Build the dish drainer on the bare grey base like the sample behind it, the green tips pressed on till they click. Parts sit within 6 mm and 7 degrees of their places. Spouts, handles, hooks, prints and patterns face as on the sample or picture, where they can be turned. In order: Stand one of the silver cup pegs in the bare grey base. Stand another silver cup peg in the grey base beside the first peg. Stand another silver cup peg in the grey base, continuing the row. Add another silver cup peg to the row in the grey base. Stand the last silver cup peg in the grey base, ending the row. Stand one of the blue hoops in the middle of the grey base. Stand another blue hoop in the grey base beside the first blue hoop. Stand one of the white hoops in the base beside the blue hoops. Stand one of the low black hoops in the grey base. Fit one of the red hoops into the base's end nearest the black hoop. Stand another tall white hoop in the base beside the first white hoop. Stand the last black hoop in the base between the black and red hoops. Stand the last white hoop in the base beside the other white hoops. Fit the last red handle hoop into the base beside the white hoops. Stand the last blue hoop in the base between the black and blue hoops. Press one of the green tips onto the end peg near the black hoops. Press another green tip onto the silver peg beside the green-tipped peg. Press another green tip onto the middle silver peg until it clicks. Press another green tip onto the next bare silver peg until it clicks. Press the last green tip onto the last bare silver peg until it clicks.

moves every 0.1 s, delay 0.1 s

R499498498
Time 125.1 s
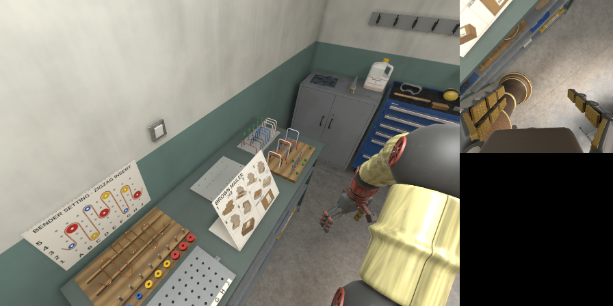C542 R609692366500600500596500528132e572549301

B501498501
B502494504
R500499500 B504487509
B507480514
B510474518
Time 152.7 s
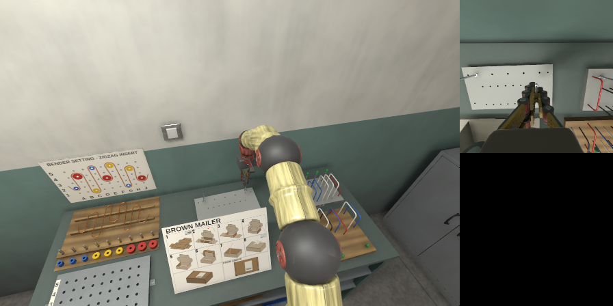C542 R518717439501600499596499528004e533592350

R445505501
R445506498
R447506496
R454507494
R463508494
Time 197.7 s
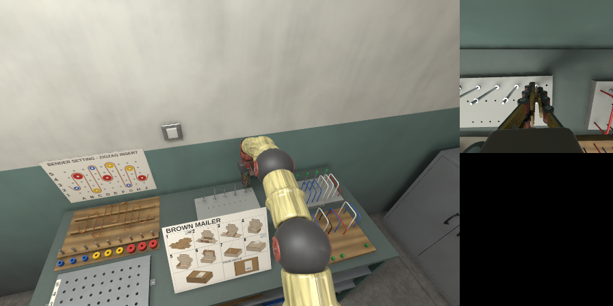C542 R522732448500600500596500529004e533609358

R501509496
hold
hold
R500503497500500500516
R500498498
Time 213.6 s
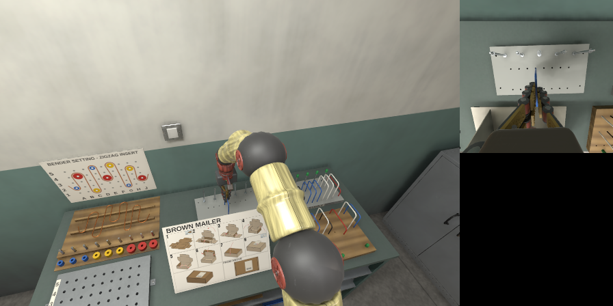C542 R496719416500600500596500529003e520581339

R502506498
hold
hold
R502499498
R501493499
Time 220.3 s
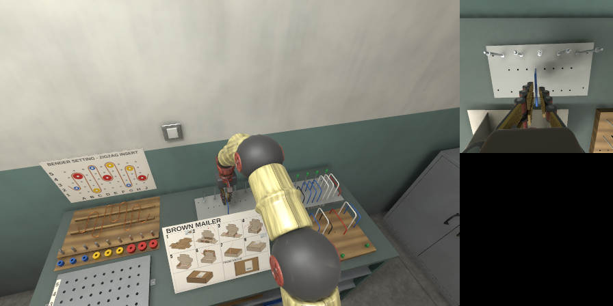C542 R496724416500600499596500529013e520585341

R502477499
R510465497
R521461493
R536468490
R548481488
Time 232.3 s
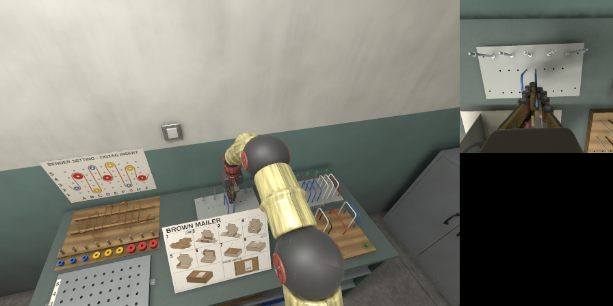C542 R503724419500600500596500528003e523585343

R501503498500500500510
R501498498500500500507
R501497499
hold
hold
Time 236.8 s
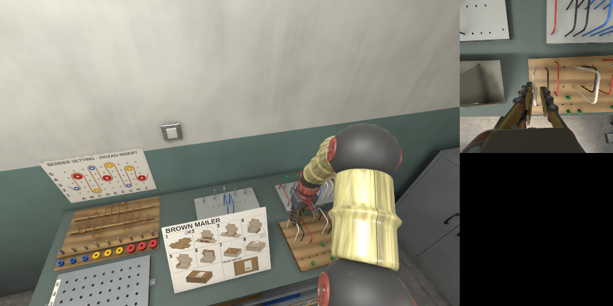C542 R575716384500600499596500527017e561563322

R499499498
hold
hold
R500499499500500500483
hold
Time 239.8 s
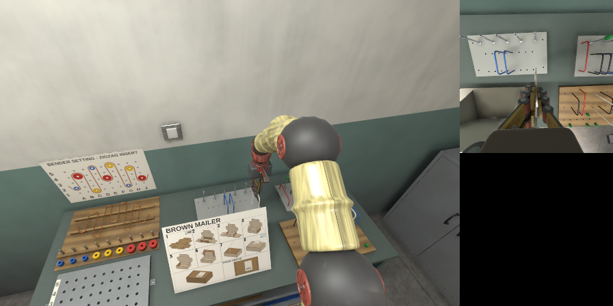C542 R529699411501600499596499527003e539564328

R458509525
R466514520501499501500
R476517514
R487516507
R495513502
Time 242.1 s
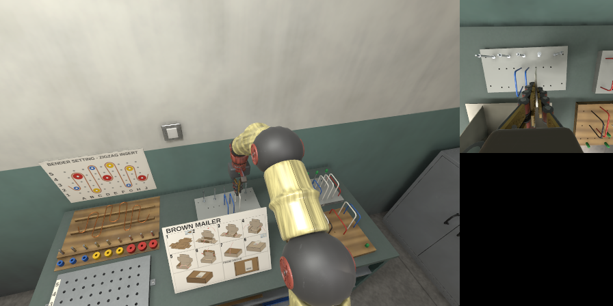C542 R510711420500600500596500528003e528577338

R501506499
R501506499
hold
hold
R501505497
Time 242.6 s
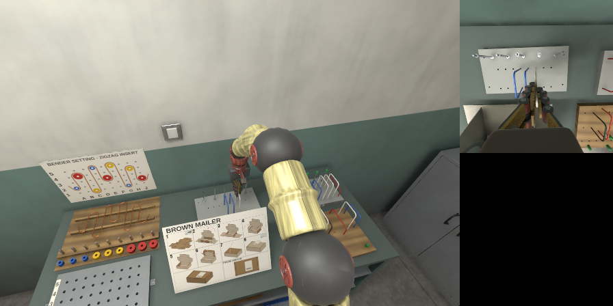C542 R510713420500600500596500528003e528578339

R501508497
R502511497
R502513497
R502514496
R502513496
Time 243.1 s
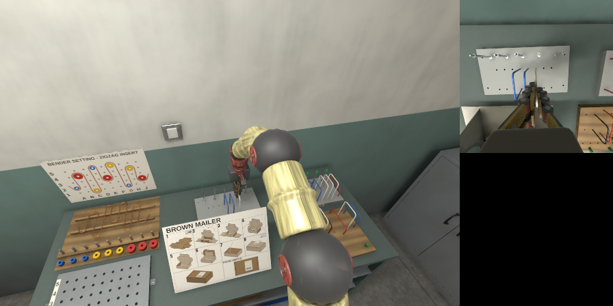C542 R510716421500600501596500528003e528580341

R501510496
hold
hold
hold
R501503497499500500510
R501498498499500500507
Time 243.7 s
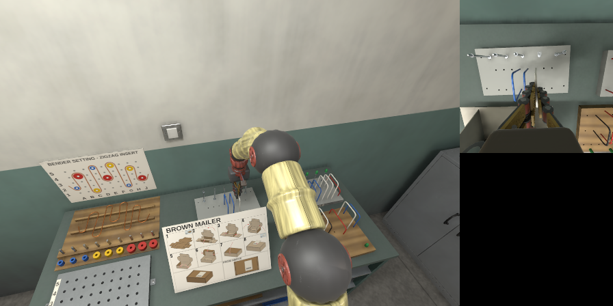C542 R510717421500600501596500528003e527581342

R501497498
hold
hold
hold
hold
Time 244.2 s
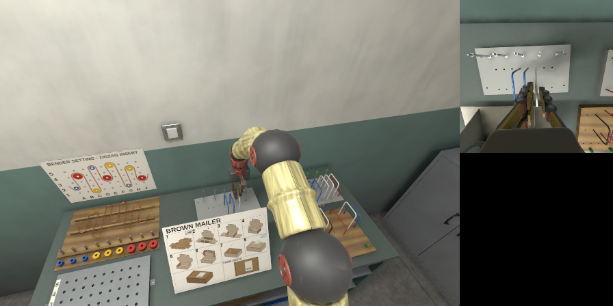C542 R510716419500600500596500528013e528580340

R501498500
hold
hold
hold
R501488499
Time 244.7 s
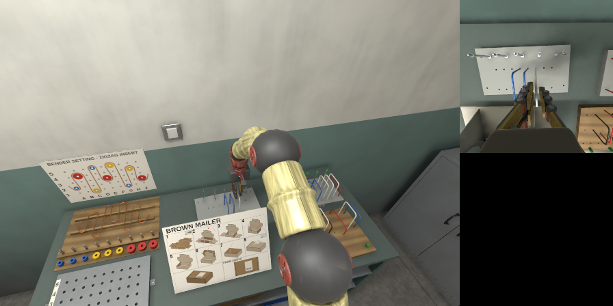C542 R510716420500600500596500528013e528580340

R502478498
R510468495
R521467489
R534478483
R544494478
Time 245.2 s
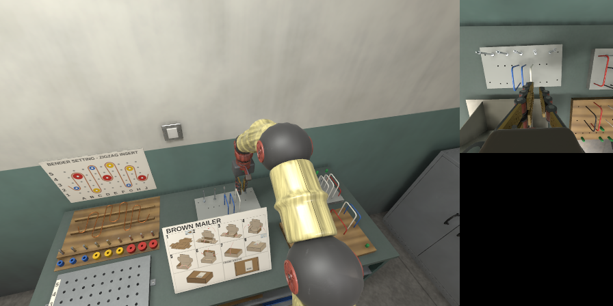C542 R516704417500600500596500528013e531572335

R548507477
R548511478
R547514477
R546513477500501499500
R546512476
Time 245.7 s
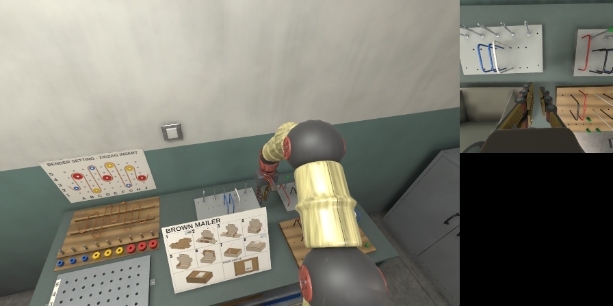C542 R541709406499600500596501528013e543567330

R546512476500500499500
R546513476
R546513478
R545514477
R544513478
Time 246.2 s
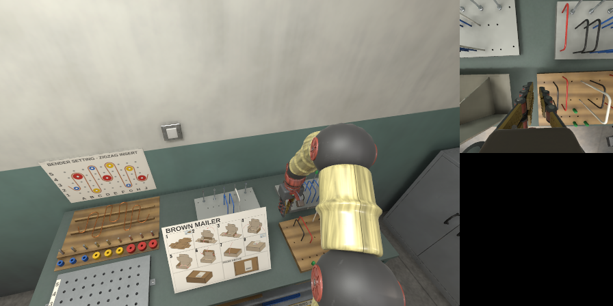C542 R566717394500600500596500527013e556567328

R538513480
R529512484
R519511489
R510508493
R504504496
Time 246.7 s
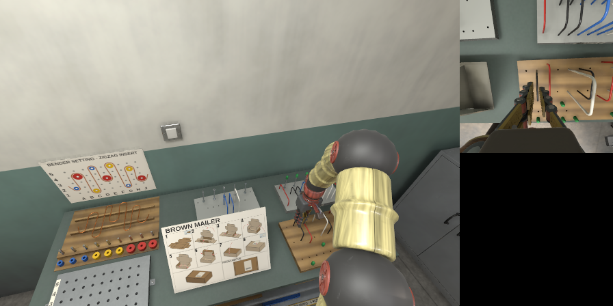C542 R583724387500600500596500527013e566570328

hold
hold
hold
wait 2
R498498499
hold
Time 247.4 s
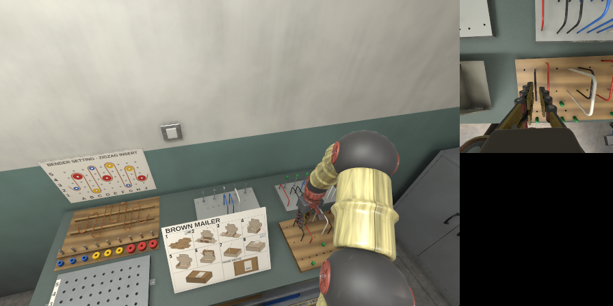C542 R584725386500600500596500527013e567571328

hold
hold
R499506499
R499514499
R499515498
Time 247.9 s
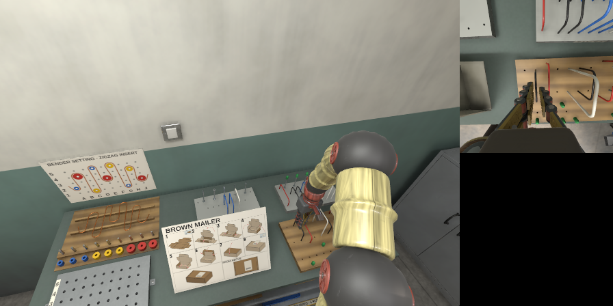C542 R583727387500600500596500527013e567572329

R499510498
R499504499
hold
hold
R499498498500500500487
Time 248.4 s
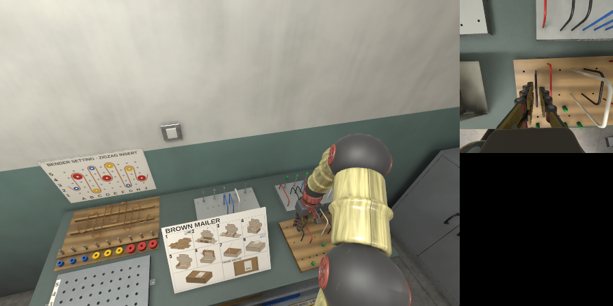C542 R583732386500600500596500527013e567575331

hold
hold
hold
R500498499
hold
hold
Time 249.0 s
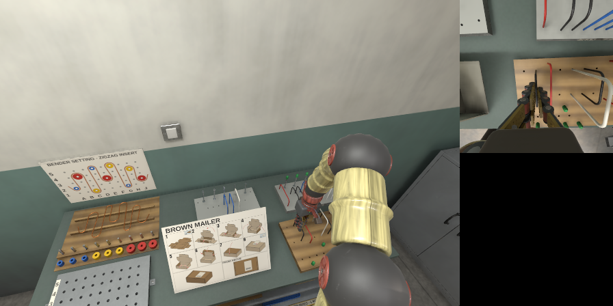C542 R583732386500600499596500527004e567575331

hold
hold
hold
hold
hold
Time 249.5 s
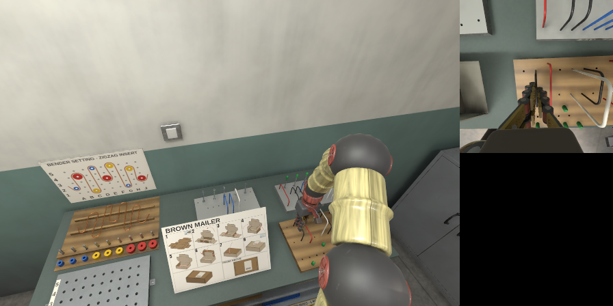C542 R583732386500600499596500527003e567575331

R499488499
R499477499
R497463500
R493455501
R482454508
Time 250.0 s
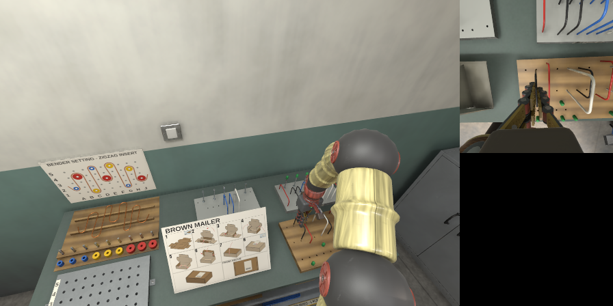C542 R582721386501600500596499527003e566570327

R469461514
R459470518
R454477520
R453482519
R452483518
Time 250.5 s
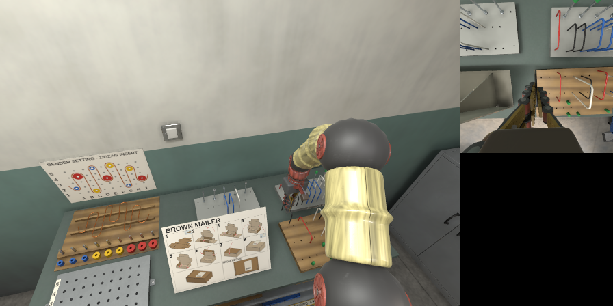C542 R564704395501600499596499527003e555561322

R452483516
R451484515
R450484515
R450484514
R450484513
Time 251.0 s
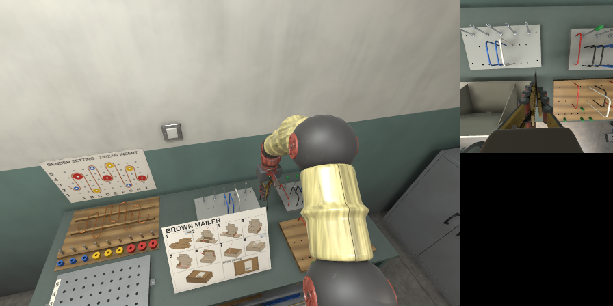C542 R537696404501600499596499527003e543560323

R451483512
R451483511
R450484510
R450484510
R450485508
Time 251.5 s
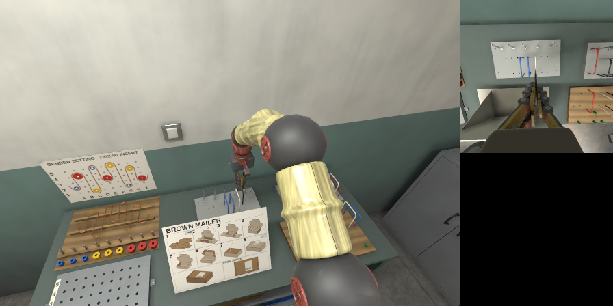C542 R510688410501600500596499527003e531561324

R449486508
R450492506
R457507505
R466525503
R482541501
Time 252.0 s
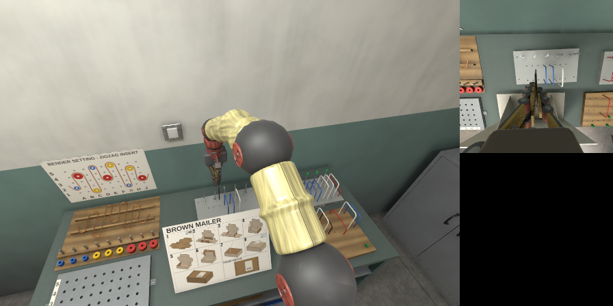C542 R484686414501600499596499527003e519565328

R496549499
R503553498
R504550498
R503544498
R502537498
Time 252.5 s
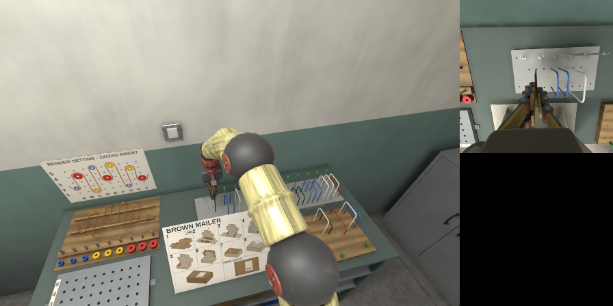C542 R481713413501600499596500527003e513579335

R502526498
R503517498
R503506499
hold
hold
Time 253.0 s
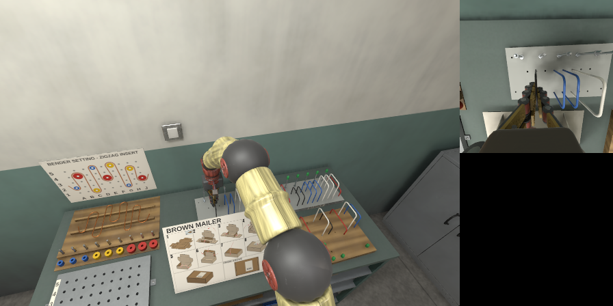C542 R481724413500600500596500527003e512586339

hold
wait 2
R502498500
R503498500
hold
hold
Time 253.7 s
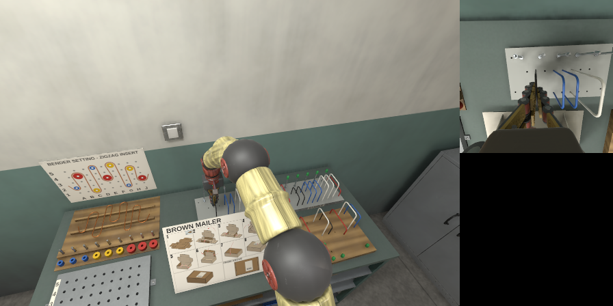C542 R481724414500600500596500527003e512587339

hold
R501500496
R502501494
R502501495
R502501497
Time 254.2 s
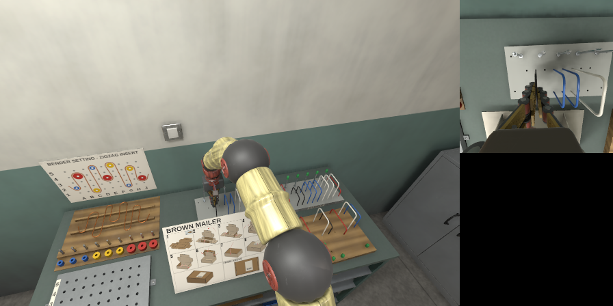C542 R482725412500600500596500527003e512586339

R502503498
R502504498
R501505499
R501505499
hold
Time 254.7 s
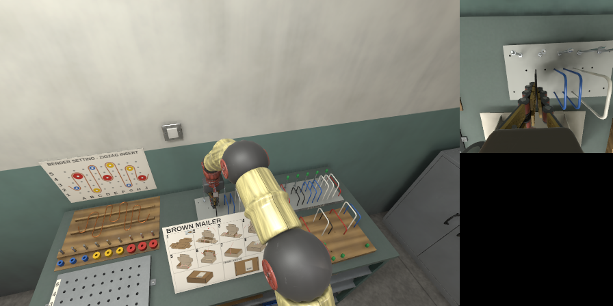C542 R482727412500600500596500527003e512588340

R502502498
hold
hold
R502505498
R502509497
R502511497
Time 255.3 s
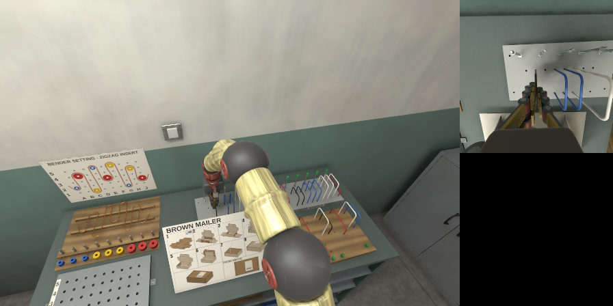C542 R481728413500600500596500527003e511588341

R502512497
R502514496
R502514496
R502511496
hold
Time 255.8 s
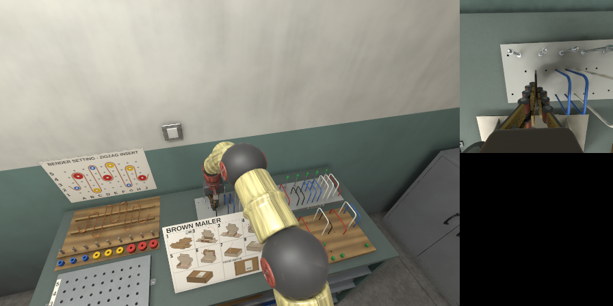C542 R481732413500600500596500527003e511591342

hold
R502502497500500500510
R502498498500500500507
R502497499
hold
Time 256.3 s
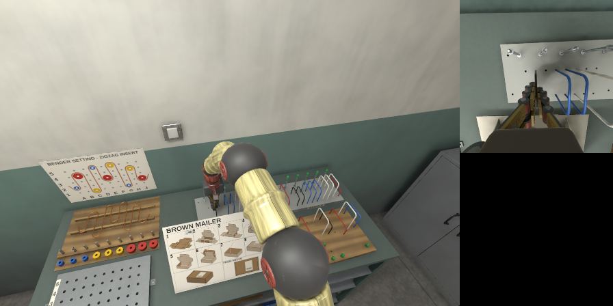C542 R482732412500600500596500527003e511590341

hold
hold
hold
hold
R500488499
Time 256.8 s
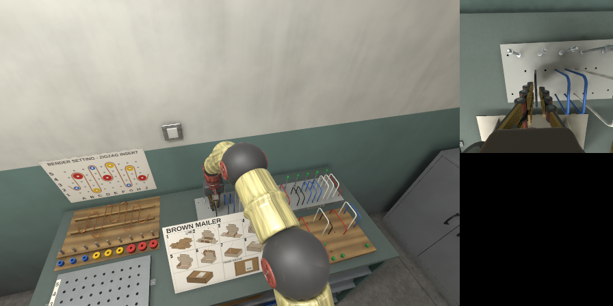C542 R482731412500600500596500527013e511590341

R501476499
R502462499
R505455498
R518456499
R534465497
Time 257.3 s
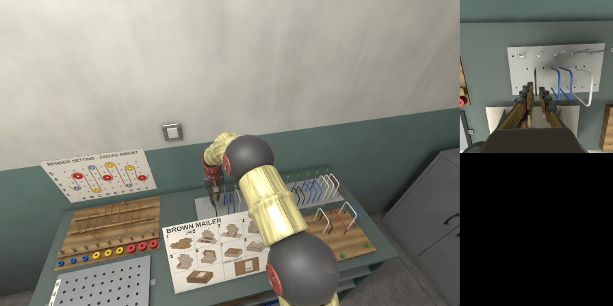C542 R483715412500600501596500527013e514581336

R547479497499500500500
R553491496
R555500493
R554502492
R553502491
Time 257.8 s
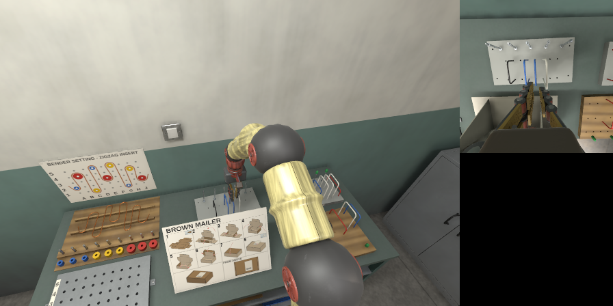C542 R508709410500600500596500527013e526571332

R553502490
R554502489
R554502489
R553502488
R552503487
